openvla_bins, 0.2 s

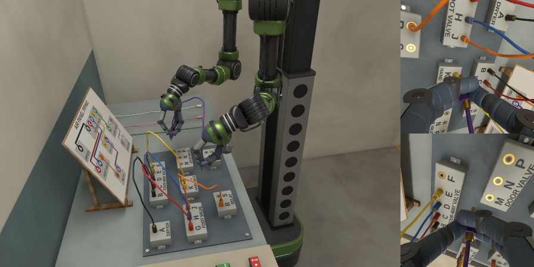R -121 -8 1228, -4 99 14, 86 -3 51, 0, tips 0 -8 144, 12 -3 142, -12 14 146. L 8 88 982, -39 77 51, -89 -17 -43, 0, tips 0 9 144, 12 3 142, -12 -14 147. Base. Camera 822, -6 -84 -54

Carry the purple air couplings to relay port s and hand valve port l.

140 161 110 119 124 116 0 128 130 126 128 127 127 128 126 126 145 146 144 149 120 121 0 128 128 128 128 129 127 128 130 127 128 128 128
